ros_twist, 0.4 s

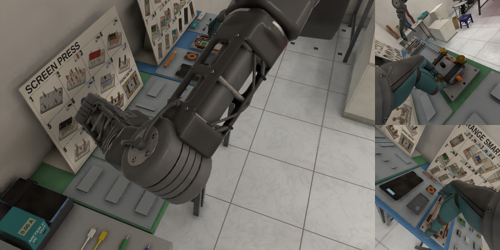R 159 -339 91, 0 0 -100, 100 0 0, 96, tips 15 -12 123, 21 106 124, 4 106 125, -13 107 122. L 332 201 57, 1 -1 -100, 46 89 0, 9, tips 29 -36 123, 22 -66 126, 5 -54 123, -10 -43 55. Base. Camera 83 781 801, 13 -67 -73, -98 -21 2

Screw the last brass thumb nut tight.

right_twist: {linear: {x: 0.000, y: 0.000, z: 0.000}, angular: {x: 0.00, y: 0.00, z: 0.00}}
right_gripper: {position: 0.096}
right_thumb: {thumb_x: 0.000, thumb_y: 0.000, thumb_z: 0.000}
right_index: {index_x: 0.000, index_y: 0.000, index_z: 0.000}
right_middle: {middle_x: 0.000, middle_y: 0.000, middle_z: 0.000}
right_ring: {ring_x: 0.000, ring_y: 0.000, ring_z: 0.000}
left_twist: {linear: {x: 0.000, y: 0.000, z: 0.000}, angular: {x: 0.00, y: 0.00, z: 0.00}}
left_gripper: {position: 0.011}
left_thumb: {thumb_x: 0.040, thumb_y: 0.101, thumb_z: 0.054}
left_index: {index_x: 0.011, index_y: -0.076, index_z: 0.031}
left_middle: {middle_x: -0.004, middle_y: -0.030, middle_z: 0.015}
left_ring: {ring_x: 0.000, ring_y: 0.000, ring_z: 0.000}
cmd_vel: {linear: {x: 0.000, y: 0.000}, angular: {z: 0.000}}
